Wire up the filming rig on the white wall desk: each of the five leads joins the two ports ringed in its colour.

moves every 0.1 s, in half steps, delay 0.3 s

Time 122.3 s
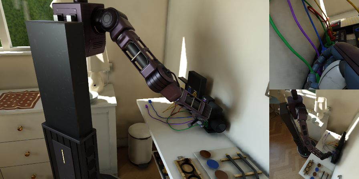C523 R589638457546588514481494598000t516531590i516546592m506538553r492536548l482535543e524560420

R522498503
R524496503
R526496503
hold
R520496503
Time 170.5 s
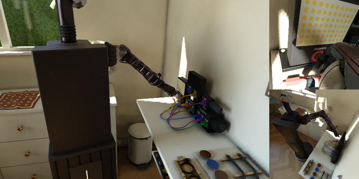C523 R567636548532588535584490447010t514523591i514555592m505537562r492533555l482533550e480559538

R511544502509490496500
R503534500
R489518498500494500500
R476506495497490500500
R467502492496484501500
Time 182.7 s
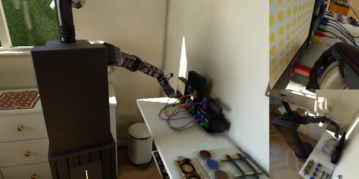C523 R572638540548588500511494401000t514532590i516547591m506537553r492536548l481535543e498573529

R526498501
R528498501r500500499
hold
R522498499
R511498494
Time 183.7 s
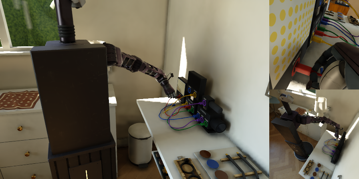C523 R572639540548588500511494401000t514533589i515548591m506537553r492536547l481535543e500573528

Rt501503499i501495498
Rt500502499i500497499m500500501r500500501l501499501
Rm500500502r500499502l501499502
Rm500500503r500499503
R496498498l500499502
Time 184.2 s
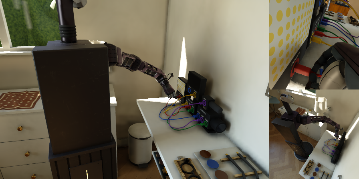C523 R572638540548588500511494401000t515531590i516546592m506537553r492536547l481535543e497572530

R493498498
hold
hold
hold
Rt500503499i501496498
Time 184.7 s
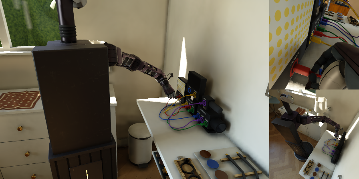C523 R571638540548588500512494401000t515531590i515546592m506537556r492535550l482533545e496572530

hold
R496498498t500502499i500498498m500500501r500500501l501500501
R492496496t500498500i500503499m500499504r500500502
R487484492t500496500i499506500m500499505l500500501
R478472484500496500500t499495500m500501503r500500502l500500501
R468466464500484500500t500497500m500500502l500500501
R455470446500474500500i500501500m500500502r500500502l500500501
R451482434499468498500l500500501
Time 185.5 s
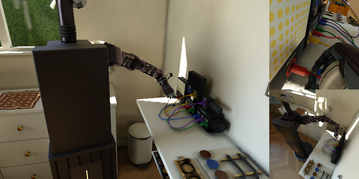C523 R570637539548588501512494401002t515529590i515550592m506536560r492535552l482533547e494571531

R455498436500470497500l500500501
R466514448499474498500r500499501l500500501
R476522465499480498500l500500501
R488518481499488498500l500500501
Rr500500501
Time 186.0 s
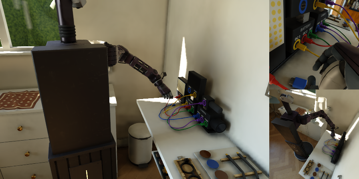C523 R561633528547588511532495405005t515527590i515552592m506536562r492535554l482533548e477560539

hold
Rl501500501
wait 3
R502498499
hold
hold
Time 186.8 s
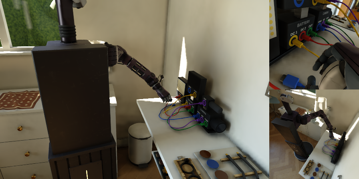C523 R559636525547587514539494408005t515527590i515552592m506536562r492534556l482533550e474561539

R499500498
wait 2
R504518502500496500500
R510538507500494500500
R514552509500492500500
R514550509
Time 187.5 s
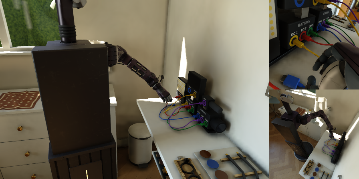C523 R559636525547587514539494408005t515527590i515552592m506536562r492534556l482533550e474561539

R509540506
R505528504
R503514500
hold
Rt499500501
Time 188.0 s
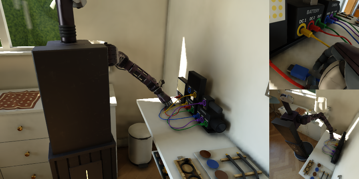C523 R562647527546587515542494410005t515527590i515552592m506536562r492534556l482533550e477571536

Rl500499500
Rt498500501
R499502498500498500500t499504501i501495500
Rt499504500
Rt499504500i500495500
Rt499503500i500495500
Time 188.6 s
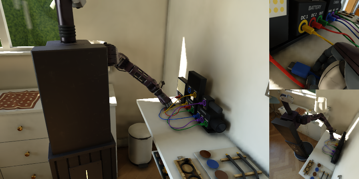C523 R562648527546587516542494410004t515527590i515552592m506536562r492534556l482532550e478571535

R500502497t499503500i501495499
Rt499500500i501498499
Rt499504498i501496497m500500498r500500499l500501499
Rt499505497i500494496m500500497r500500497l501500498
Rl501500498
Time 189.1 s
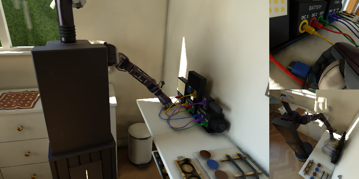C523 R562648527546587516543494410000t516530591i516545592m506536562r492534556l482532550e478571536

Rm500500497l501500498
Rr500500498l500500498
Ri501495498m500500497r500500498l500500498
Rr500500498l500500498
R499498498
R498484497m500500497r500500498l500500498
R494464495500502500500
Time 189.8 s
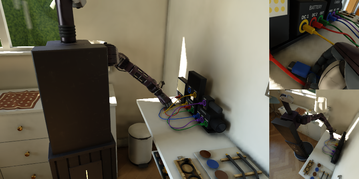C523 R562648527546587516543494410000t516530590i516544592m506537557r492534551l483533546e478571535

R484436492503510500500t500505499i501496498r500500498l500501499
R473414488504518502500t500503499i501497498m500501500r499501499
R465400476505526504500m500501501
R464392462508530504500i500497498m500500502r500501501l500501501
R472394446508532504500t500504498i500496498
R488402434508532504500t500505498
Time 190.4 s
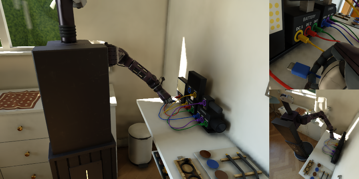C523 R560638526546588515538496408000t515530590i516544592m506537554r492534549l482534544e476562538

R522426429505524504500r500500499
R555452434504518502500t500506498i501495497m500501499l500500499
R576478455m500501498r500501498
R580492480l500501498
R564498499
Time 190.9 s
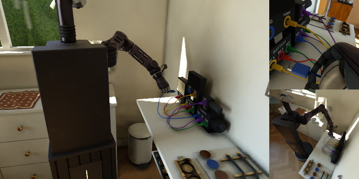C523 R556615514546588510516502401000t515530590i516544592m506537556r492535549l482534545e477538539

R545498504499500498500t500504498i501496498l501500500
R522498503t500503498i501497498m500499501r500499501l500499502
R508498501m500499502r500499502
Rl500499502
Rm500500502r500500502
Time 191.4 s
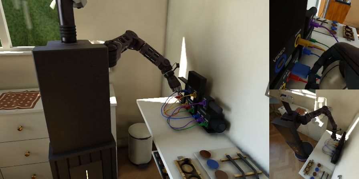C523 R573613509546589508512503401000t515530591i516545592m506538554r492536548l482535543e492538535

hold
R499500498497500500500
R502500499494500499500
R504502499494500499500
R506500501
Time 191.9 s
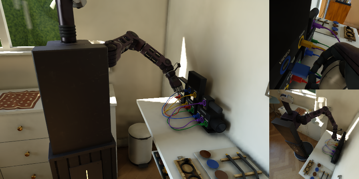C523 R574613509546588508512503401000t515530590i516545592m506537557r492535550l482534546e492538535

R507500500
R507498500
R508498501
R508498501
R508498501
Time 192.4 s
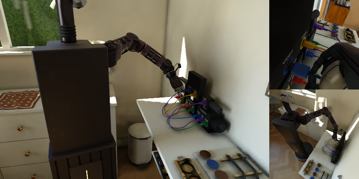C523 R575613509546588505512500401000t515530590i516545592m506537557r492535551l482534546e493541536

R507500500t501504499i500496498
Ri500495498m500500499r499500499
Rt502505498l500501499
Ri501494497m500500498r500500498
Rt502506498m500500498l500501498
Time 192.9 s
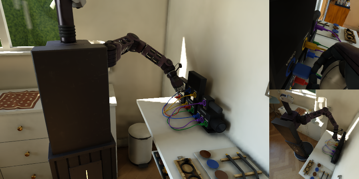C523 R576613510546589505512500401000t513530590i516545592m506537557r492535551l482534546e494541535

Rr500501498
R506498501m500501498
R508496501
R512496503
R515496504
R518498504
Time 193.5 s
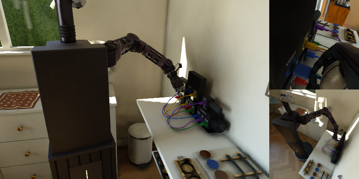C523 R576613509546589505512500401000t513531591i516545592m506538553r491536548l481535543e494542535

R519498506
R522500506
R518500504
R522500503
R527502502
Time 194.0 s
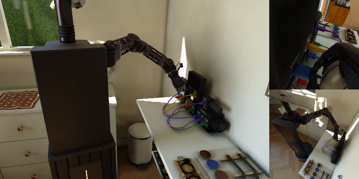C523 R578613510546589505511500401000t513531591i516545592m506538553r491536548l481535543e496542534

R528502504
hold
R525500504
R513500500
R504500499
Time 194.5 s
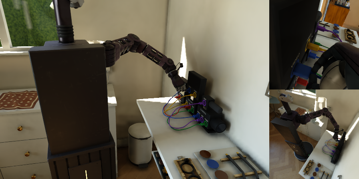C523 R578612510546589505511500401000t513531591i516545592m506538553r491536548l481535543e497543534

R498502497
R495500496
hold
hold
R495498496t501506497r500500499l500500499
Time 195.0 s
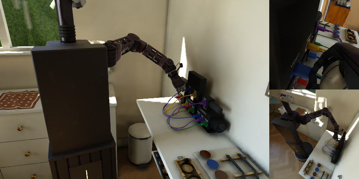C523 R578613510547588505512500401000t514530591i516545592m506538553r491536548l481535543e495541535

R493496498t500502499i500499499m500499501r500500501l501500500
R486484495t499492500i498511500m499499505r500499504l501498502
R476470495t499483501i498521500m499500507r500498507l500499504
R460456493499492498500t498482501i497521500m500501506r500499504l500499506
R444450495496484498500m500500505l500499504
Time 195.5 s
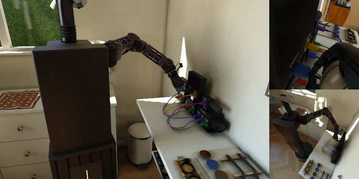C523 R577612510546588505512500401000t514530591i516545592m506537553r492536548l482535543e494541535

R422452499496474498500t499495499m500499503r500500502
R408462507494468499500l500500501
R401476514494466499500
R404488522493466498500t501499499
R416498528496470498500
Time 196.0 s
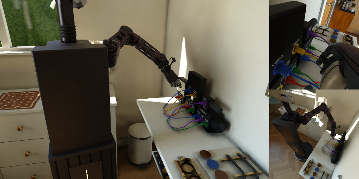C523 R565603510546588509523498403028t512512591i513567592m505537562r492534554l482533549e484531537

R428504531496474498500
R446504528497480500500
R461504522497484500500
R477502512
R490500503
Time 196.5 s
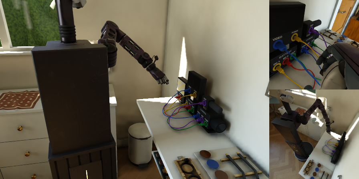C523 R544601516544588517548493412029t513511590i513568592m505537562r492534555l482533550e459525537

hold
hold
hold
hold
hold
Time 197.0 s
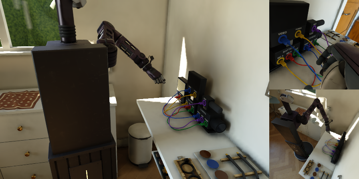C523 R541601518543588519551493414029t513511590i513568592m505537562r492534555l482533550e456525537

hold
hold
hold
hold
hold
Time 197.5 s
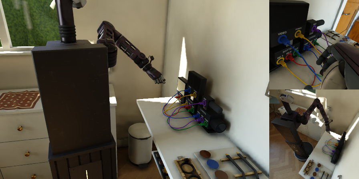C523 R541601518543588519551493414029t513511590i513568592m505537562r492534555l482533550e456525537

hold
hold
hold
hold
hold
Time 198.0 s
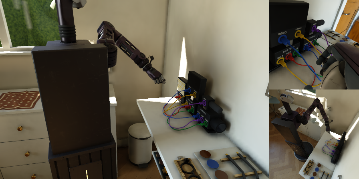C523 R541601518543588519551493414029t513511590i513568592m505537562r492534555l482533550e456525537

done
